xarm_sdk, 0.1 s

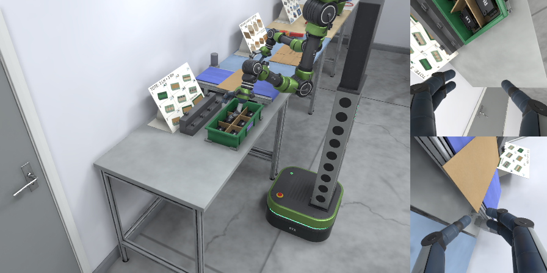R 607 -298 1020, 53 68 -50, 30 40 87, 26, tips 0 -22 145, 12 21 146, -12 21 146. L 367 583 1151, 58 14 -80, -68 63 -38, 82, tips 0 50 146, 12 -49 147, -12 -49 147. Base. Camera -273 1915 2032, 41 -70 -58, -87 -50 -1
right.set_servo_cartesian([606.7, -298.4, 1020.2, 119.9, 0.2, 142.2])
right.set_gripper_position(174)
right.move_thumb(0.0, -22.1, 145.2)
right.move_index(11.5, 20.7, 146.4)
right.move_middle(-11.5, 20.8, 146.3)
left.set_servo_cartesian([366.6, 583.4, 1151.0, -154.5, 27.6, -120.2])
left.set_gripper_position(549)
left.move_thumb(0.0, 49.9, 145.5)
left.move_index(11.5, -48.9, 146.7)
left.move_middle(-11.5, -48.6, 147.0)
base.move(0.0, 0.0, 0.0)

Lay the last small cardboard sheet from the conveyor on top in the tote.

right.set_servo_cartesian([610.8, -288.1, 988.0, 111.2, 0.0, 142.2])
right.set_gripper_position(177)
right.move_thumb(0.0, -22.2, 145.2)
right.move_index(11.5, 21.0, 146.5)
right.move_middle(-11.5, 21.1, 146.4)
left.set_servo_cartesian([366.7, 583.3, 1151.1, -154.5, 27.6, -120.2])
left.set_gripper_position(548)
left.move_thumb(0.0, 49.6, 145.5)
left.move_index(11.5, -49.6, 147.0)
left.move_middle(-11.5, -48.2, 147.0)
base.move(0.0, 0.1, 0.0)
